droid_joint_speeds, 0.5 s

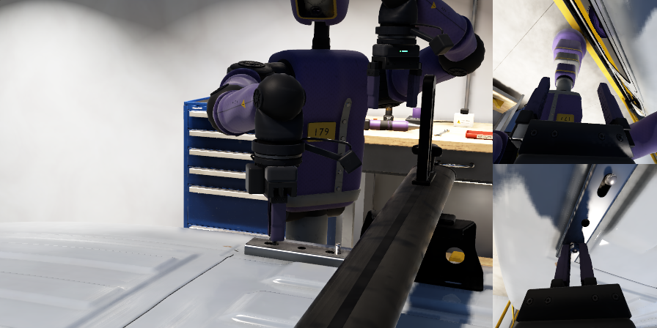R joints 84 36 -53 42 61 -104 -75, 465 -313 1037, 0 0 -100, 96 -27 0, 12. L joints 110 6 -68 80 103 -115 81, 327 -30 1191, 0 0 -100, 0 -100 0, 68. Torso joints 412. Camera 1214 -698 1295, -89 40 -20, 41 91 2

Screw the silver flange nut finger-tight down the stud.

[0.00, -0.02, 0.05, -0.03, -0.05, -0.01, 2.06, 1.00, 0.00, 0.00, 0.00, 0.00, 0.00, 0.00, 0.00, 0.00, -0.001]
